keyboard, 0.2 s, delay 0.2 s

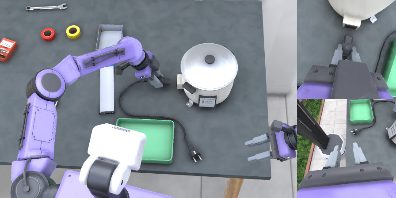R 234 1256 521, -77 64 0, -5 -6 100, 38. L -47 1380 857, 42 91 -3, -7 0 -100, 26. Camera 2200, -5 87 49, 100 6 0

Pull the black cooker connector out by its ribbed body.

R> d2 s2 L> d6 e1 x26
